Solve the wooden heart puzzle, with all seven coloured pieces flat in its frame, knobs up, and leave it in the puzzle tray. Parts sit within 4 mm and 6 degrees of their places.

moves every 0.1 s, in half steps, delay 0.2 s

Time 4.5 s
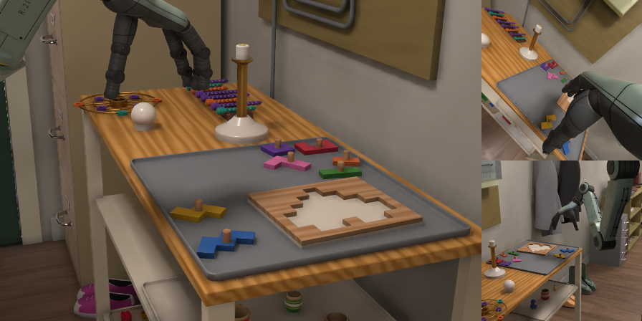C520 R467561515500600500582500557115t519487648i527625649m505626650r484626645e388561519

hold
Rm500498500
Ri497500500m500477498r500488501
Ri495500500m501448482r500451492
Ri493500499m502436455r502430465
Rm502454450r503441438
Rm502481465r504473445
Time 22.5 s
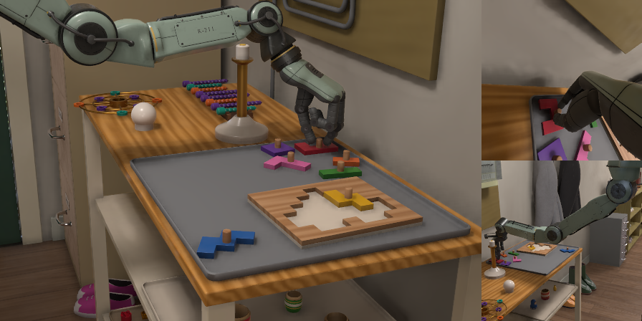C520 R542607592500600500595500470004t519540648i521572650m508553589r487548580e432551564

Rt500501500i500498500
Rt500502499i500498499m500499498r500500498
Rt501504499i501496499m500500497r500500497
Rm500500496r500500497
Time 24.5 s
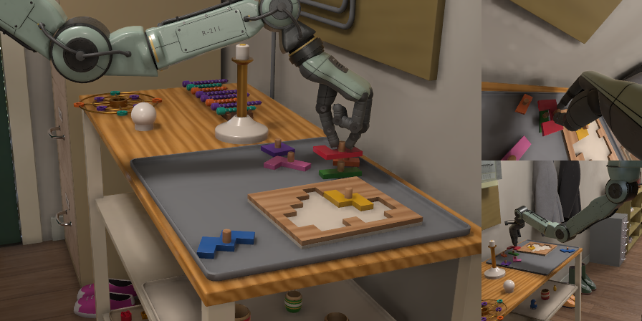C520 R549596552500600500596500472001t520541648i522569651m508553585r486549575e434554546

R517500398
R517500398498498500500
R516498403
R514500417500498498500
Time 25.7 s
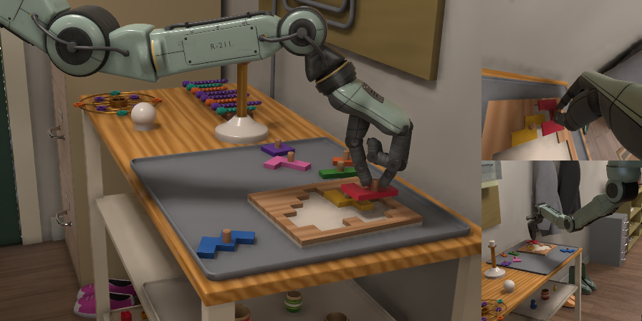C520 R556597511500600500597500475001t520541648i522569651m508553585r486549575e440546524

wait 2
R500504500
R500508500
R500510500
R498512500
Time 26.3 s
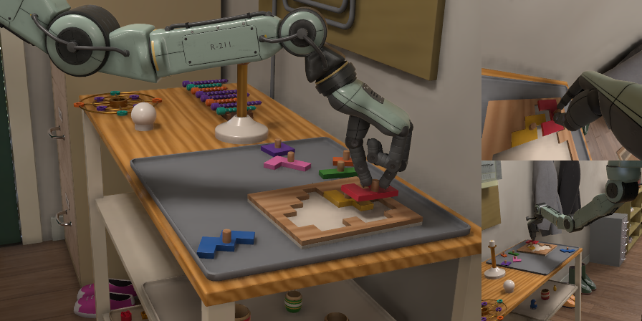C520 R556598511500600500597500475001t520541648i522569651m508553585r486549575e440546524

R498516498
R500516498
R500514500
R500510502
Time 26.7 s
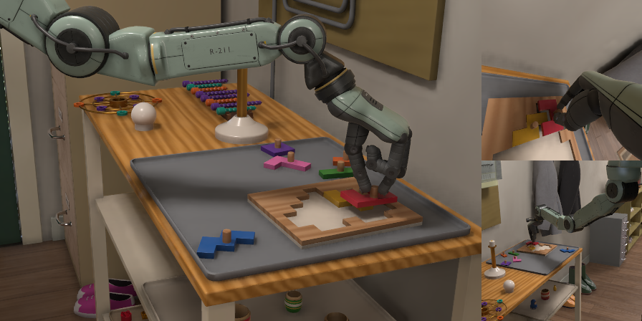C520 R556601511500600500597500475001t520541648i522569651m508553585r486549575e440547524

R500510502
R500508500500502500500
R500506500
R500506502
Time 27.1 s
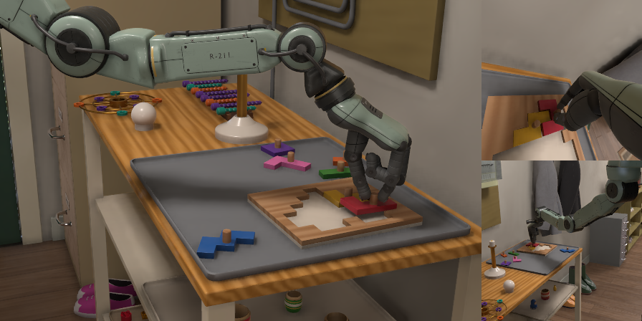C520 R556604511500600500597500475001t520541648i522569651m508553585r486549575e440547524

hold
R500502500
hold
hold
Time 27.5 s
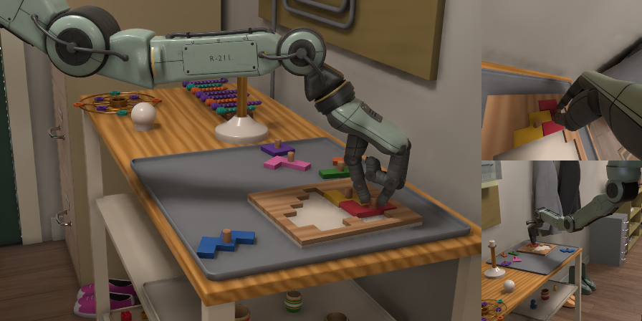C520 R556605511500600500597500474001t520541648i522569651m508553585r486549575e440547524

hold
Rt500502500i500498500
Rt500501500i500501500
R500498502t500499500
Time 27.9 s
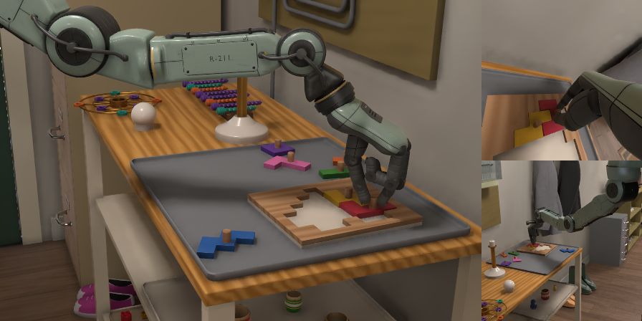C520 R556605511500600500597500474001t520541649i522569651m508553585r486549575e440547524

hold
Rt500499500i500501500
Rt501499500i500502500
Rt500495500i499505500
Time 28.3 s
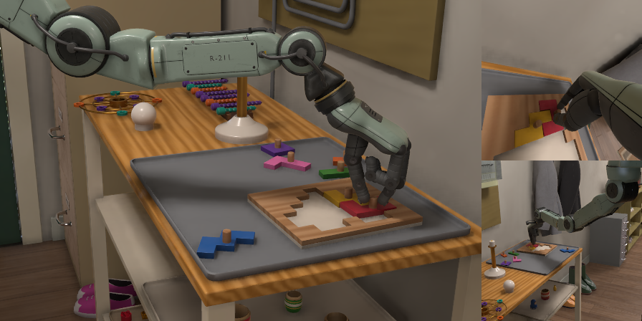C520 R556605511500600500597500474003t519539649i522570651m508553585r486549575e440547524

R500496500i499507500m500500502r500499502
R498490500i499505500m500500503r500499504
R498480502t500499500
R499472508t500501500m500500502
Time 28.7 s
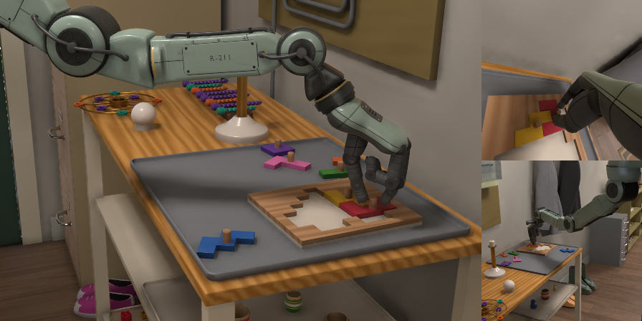C520 R556605511500600500597500474009t519535649i521574651m508553585r487549575e440547524

R499478531m500500502r500500501
R496488557500502502500r500500501
R497496585
R496498608500502500500
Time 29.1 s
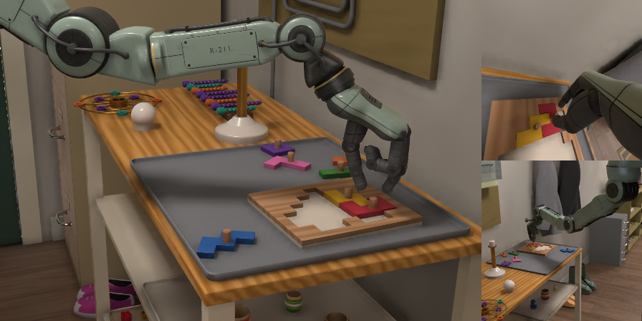C520 R556600514501600500597499474011t519535649i521577651m508553589r487548579e440548526

R495500616
R495500616500502500500
R495498614
R495498614500502500500
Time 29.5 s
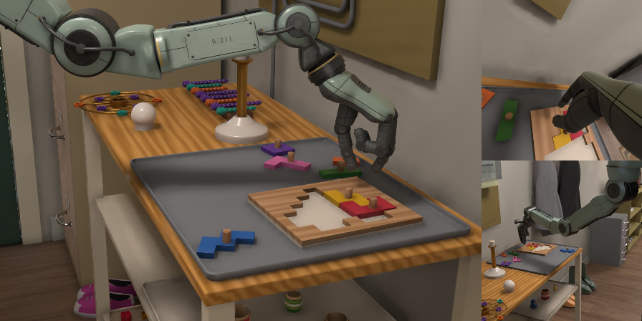C520 R555599537500600500596500472011t519535649i521577651m508553589r487548580e439549537

R496502610500502500500
R495504600500502500500
R497506573
R498506543
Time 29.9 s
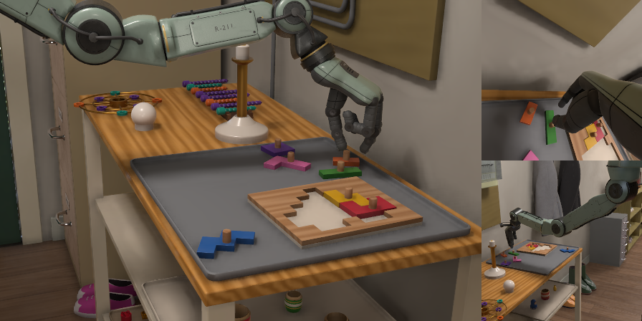C520 R554599562500600500596500471011t519535649i521577651m508553589r487548580e439547550

R499506518
R501504506
hold
R500500500
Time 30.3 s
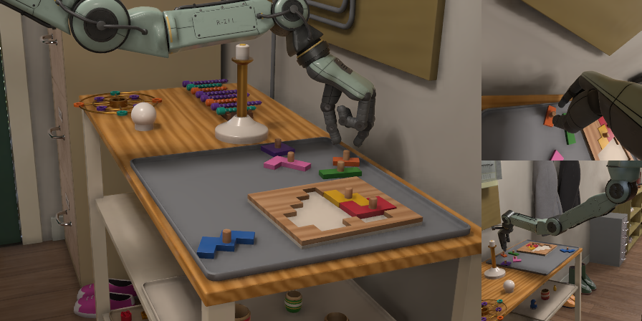C520 R553601573500600500595500470011t519535649i521577651m508553589r487548580e440544556

hold
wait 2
R500502500
R500504500
R500512500
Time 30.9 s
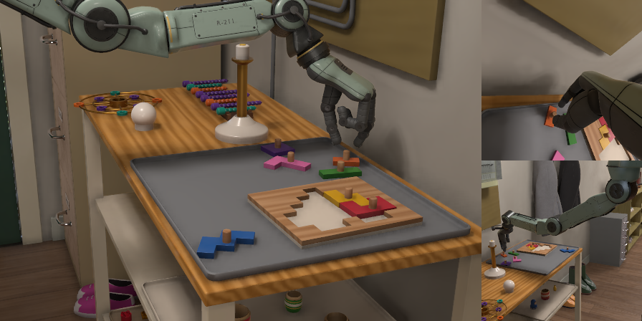C520 R553601573500600500595500470011t519535649i521577651m508553589r487548580e440543556

R500518500
R498522500
R500520500t500502500i500496500
R500516500t500506500i500493500
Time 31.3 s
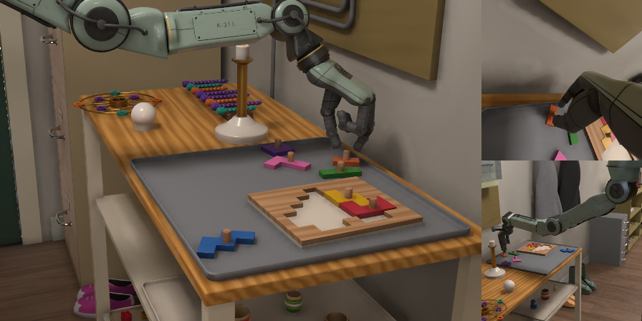C520 R553604573500600500595500470011t519535649i521577651m508553589r487548580e440543556

R500506500i501493500
Rt500505500i501492500
Rt500505500i501493500
Rt500502499i500496498
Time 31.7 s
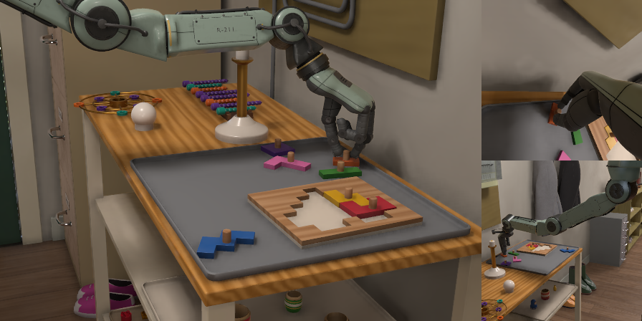C520 R553607573500600500595500470003t519540649i521571651m508553590r487548580e440543556

R500502500m500500498r500500499
Rr500500498
Ri500498499m500500497
Rr500500498
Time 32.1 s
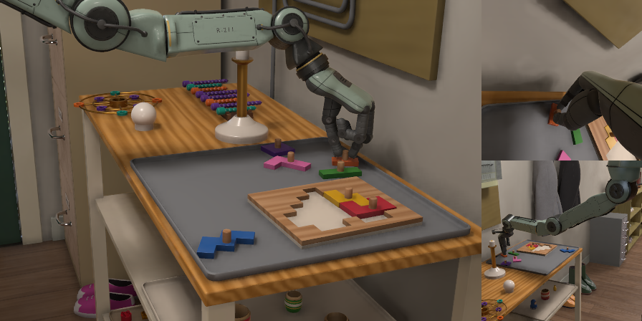C520 R553607573500600500595500470002t519540649i522569651m508553589r487548579e440543556

hold
hold
R500494500
R500488500
R500474500
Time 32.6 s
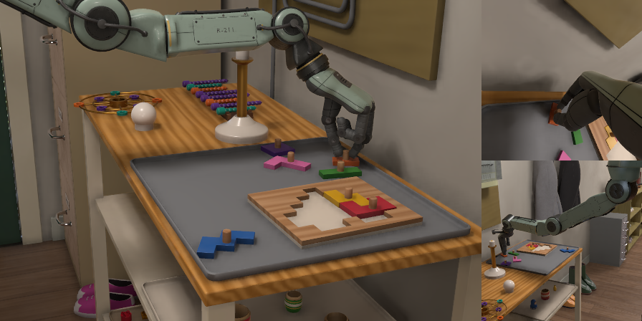C520 R553607573500600500595500470002t519540649i521569650m508553586r487548577e440543556

R499460496
R499456480500496500500
R500462460500492500500
R502478433500488502500
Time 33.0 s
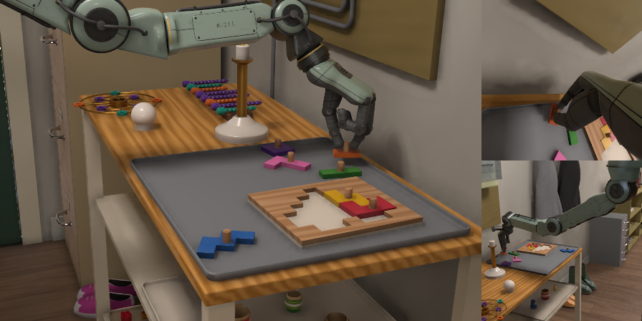C520 R553602573500600500595500470002t519540649i521569650m508553586r487548577e440544556

R503492411500482502500
R503498400500480500500
R503500398500480500500
R503500396500480500500
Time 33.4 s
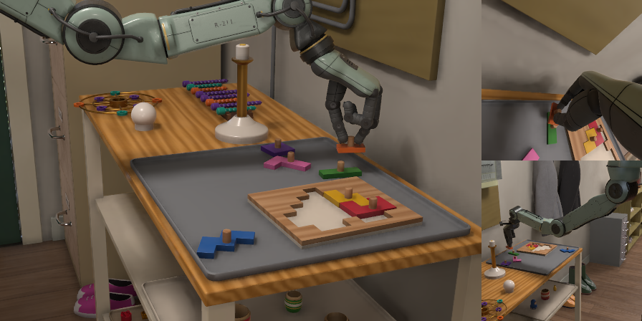C520 R554596559500600500598500480002t519540649i521569650m508553586r487548577e439548547

R505498396500480500500
R505500396500480500500
R505500396500480500500
R503500398500480500500
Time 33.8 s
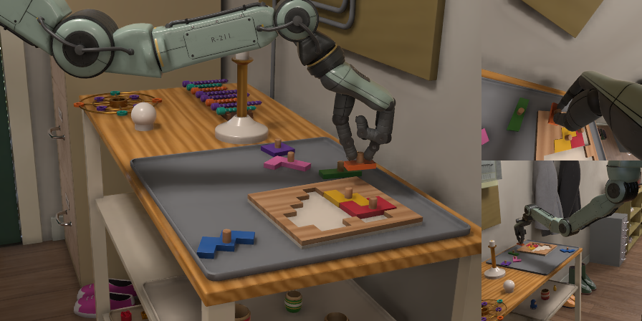C520 R554596536500600500600500495002t519540649i521569650m508553586r487548577e439549533

R502498403502480500500
R502500417502484500500
R500502435500488500500
R501506464
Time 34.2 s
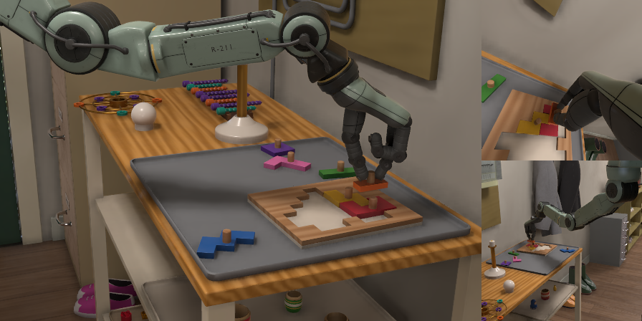C520 R555596513500600500599500511002t519540649i521569650m508553586r487548577e441544519

R502506488500498500500
R500506498
R500502500
R500502500498500498500
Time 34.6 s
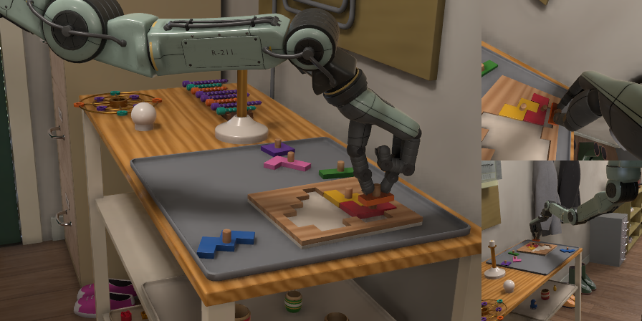C520 R555597504500600501599500517002t519540649i521569650m508553586r487548577e443538513

R500500500
R500500500500500500500
hold
hold
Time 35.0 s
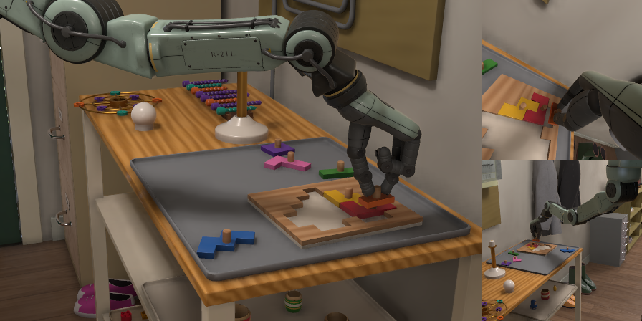C520 R556598504500600500599500517002t519540649i521569650m508553586r487548577e443539513

hold
R498502500
R498506500500498500500
R498512500
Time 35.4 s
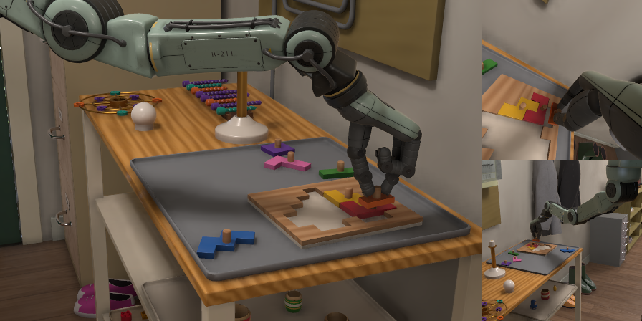C520 R556598504500600500599500517002t519540649i521569650m508553586r487548577e443539513

R498514500
R498516502
R500516502
R500514500
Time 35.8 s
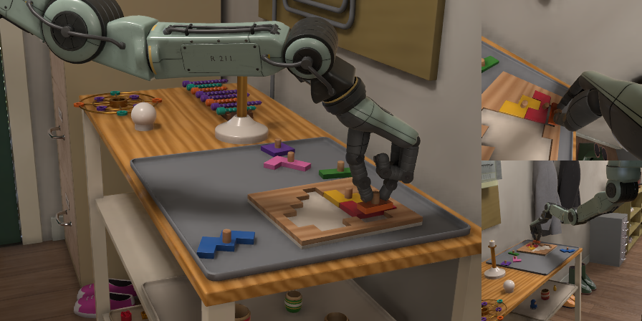C520 R555601504500600500598500518002t519540649i521569650m508553586r487548577e443539513

R500510500
R500508500
R500508500
R500508500
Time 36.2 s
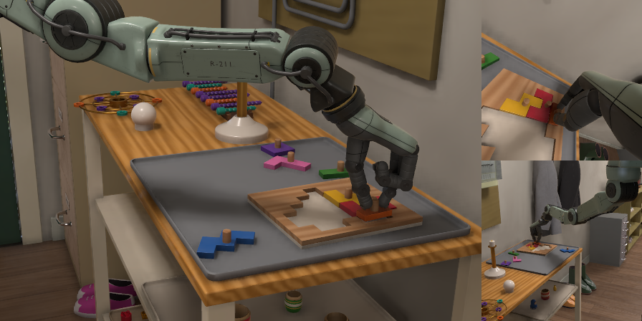C520 R555604504500600500598500518002t519540649i521569650m508553586r487548577e443539513

R500506500
R500504500
R500502500
hold
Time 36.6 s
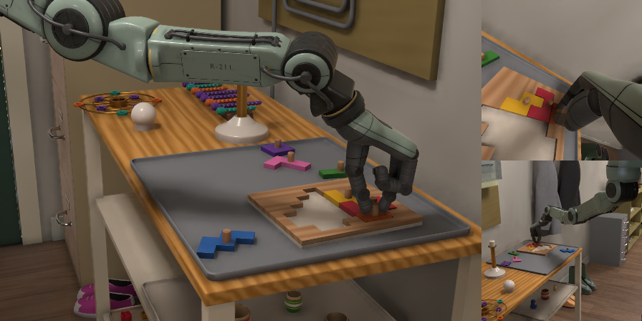C520 R555605504500600500598500518002t519540649i521569650m508553586r487548577e443538513

R500500500
hold
hold
hold
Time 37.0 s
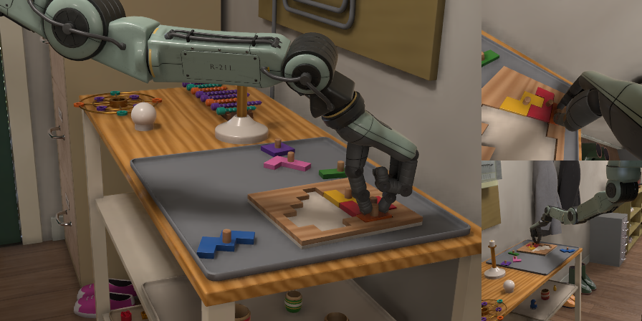C520 R555606504500600500598500518002t519540649i521569650m508553586r487548577e443538513

R500498500t501501500i500499500
Rt500501500i500500501
Rt500499500i500501500
hold
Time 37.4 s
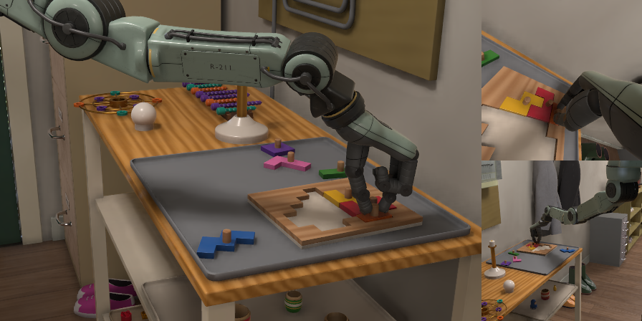C520 R555605504500600500598500518002t519540649i521570651m508553586r487548577e443538513

Rt500498500i500501499
Rt500498500i500502500
R500498500t500495500i499505500
R500494500t500497500i499506500m500500502r500500501
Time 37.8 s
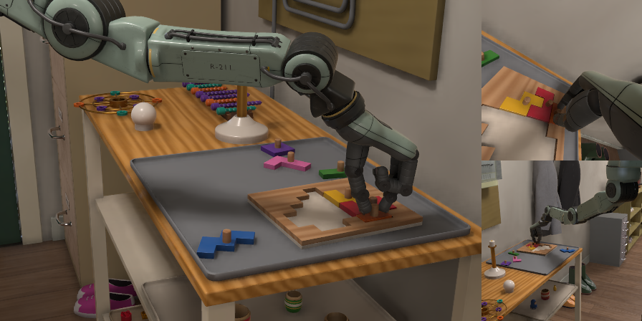C520 R555605504500600500598500518004t519539649i521571650m508553586r487548577e443538513

R500488500r500500502
R498480502m500500502
R498472510500498500500m500500502r500500502
R497476531500496500500
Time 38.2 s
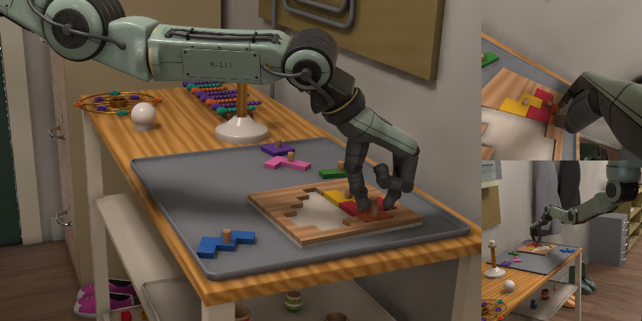C520 R555604504500600500598500518010t519535649i521576650m508553588r487548578e443538513

R494488554500496500500
R489496576500494500500
R488498593500492502500
R487500601500490502500
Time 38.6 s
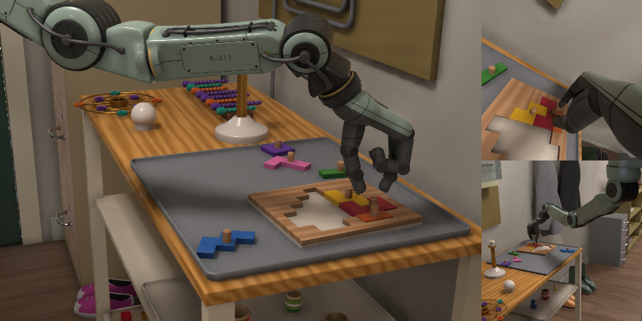C520 R554599513501600500598499521011t519535649i521577650m508553590r487548580e441543516

R487500603500490500500
R487500601500492500500
R489500599500492500500
R490502595500492500500
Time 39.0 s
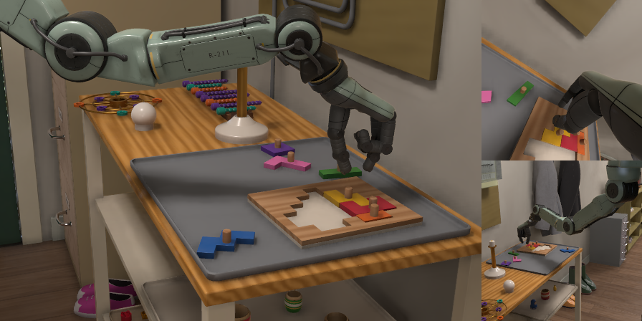C520 R551599535500600500596500528011t519535649i521577650m508553590r487548580e438549527

R488504585502492500500
R491506560502494500500
R495508535
R498506516500498502500
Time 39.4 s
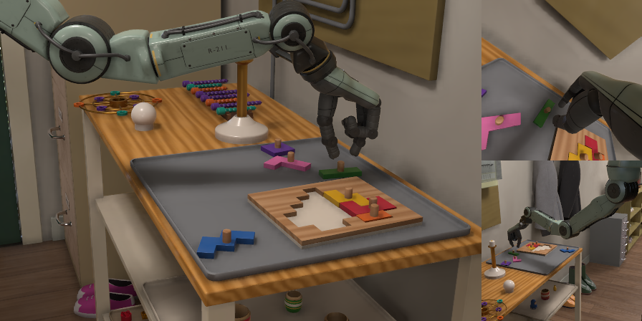C520 R549600555501600500594500533011t519535649i521577650m508553590r487548580e437552536

R501504504
hold
hold
hold
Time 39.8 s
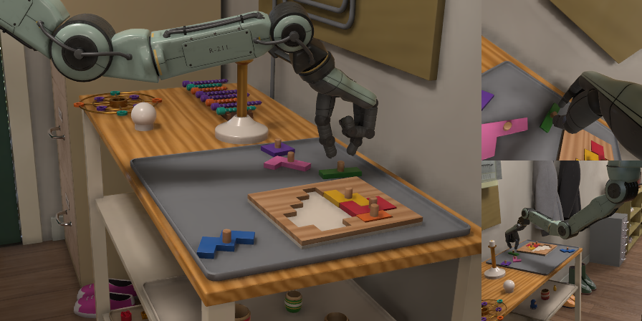C520 R549601558500600500594501534011t519535649i521577650m508553590r487548580e437552538

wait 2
R500502500
R500506500
R500512500
R500518500
R500522500
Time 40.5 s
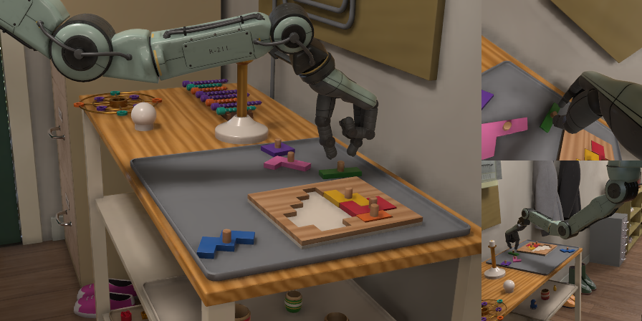C520 R549602558500600500594500534011t519535649i521577650m508553590r487548580e437552538

R500520500t500502500i500498500
R500512500t501505500i501494500
R500508500
Rt500505500i501494500
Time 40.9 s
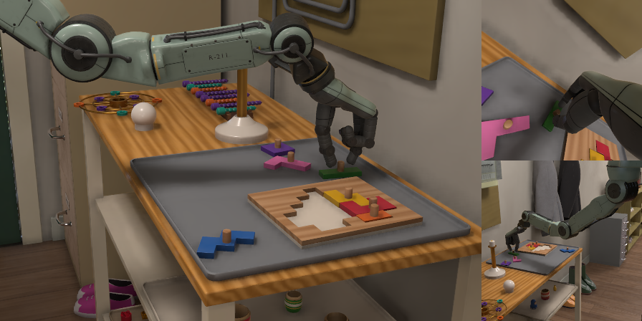C520 R549606558500600500594500534010t519535649i521577650m508553590r487548580e437552538

R500500500t500504500i501494500
Rt500504500i501494500
Rt500502499i500498499m500500499
Rm500500498r500500498
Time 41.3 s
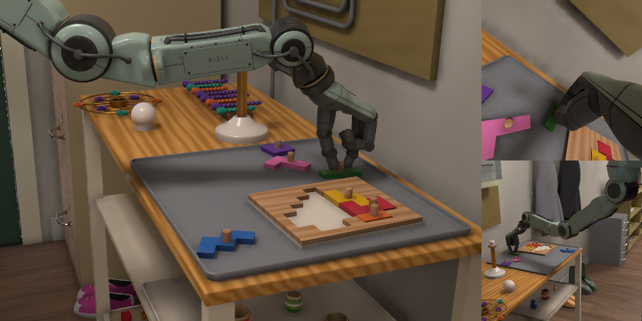C520 R549607558500600500594500534002t520541649i522570651m508553590r487548580e437552538

Rm500500497
Rr500500498
hold
hold
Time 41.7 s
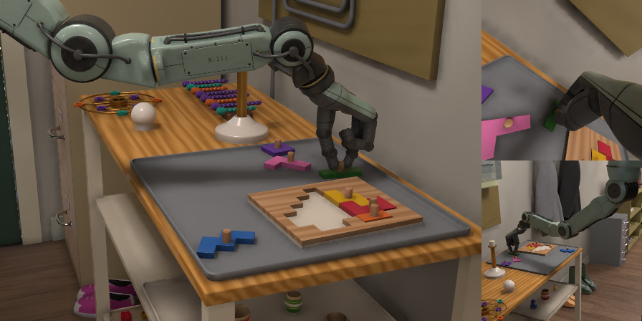C520 R549607558500600500594500534002t520541648i521570650m508553587r487548578e436552538

R500494500
R500488500
R500474498
R497460496500504500500
R498456486500512500500
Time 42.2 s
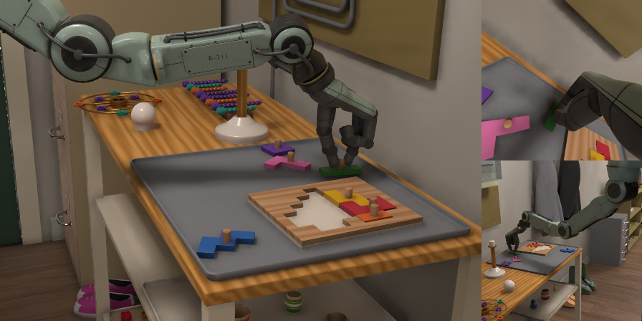C520 R549605558500600500594500534002t520541648i521570650m508553587r487548577e436552538

R494464475500522500500
R491478457500538500500
R489492443500552500500
R488498435500558500500
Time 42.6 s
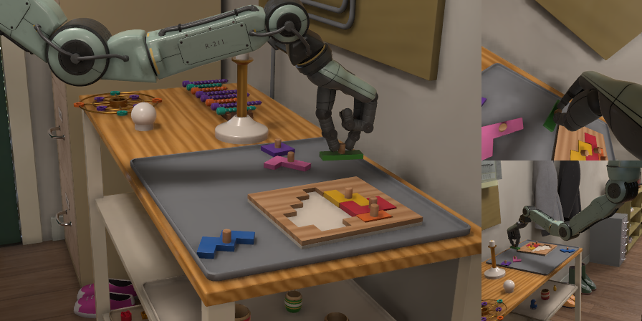C520 R548597553500600500598500521002t520541648i521570650m508553587r487548577e435554538

R488500431498560500500
R488500431498560500500
R488500433498560502500
R488500433498562502500
